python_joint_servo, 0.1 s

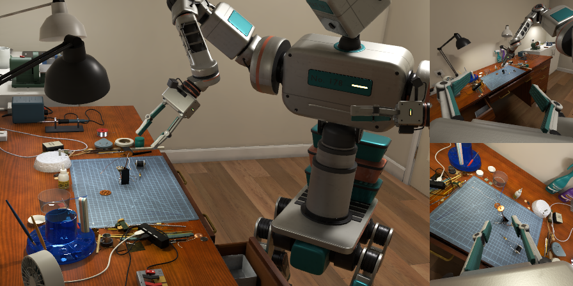R joints -18 132 20 130 -140 76 56, 587 -454 163, 54 -40 -74, -12 -91 40, 55. L joints 41 31 0 135 -108 87 -62, 467 113 329, 22 -97 -15, -91 -15 -38, 144. Torso joints 188. Camera 1902 394 745, -85 -40 -35, -45 89 8
right.servo_j([-0.314, 2.295, 0.343, 2.261, -2.442, 1.321, 0.974])
right.gripper.move(0.055)
left.servo_j([0.718, 0.539, 0.006, 2.358, -1.880, 1.515, -1.084])
left.gripper.move(0.144)
torso.move(0.188)

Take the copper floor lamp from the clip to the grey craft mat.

right.servo_j([-0.387, 2.330, 0.350, 2.244, -2.492, 1.336, 1.031])
left.servo_j([0.715, 0.538, 0.007, 2.358, -1.877, 1.515, -1.087])
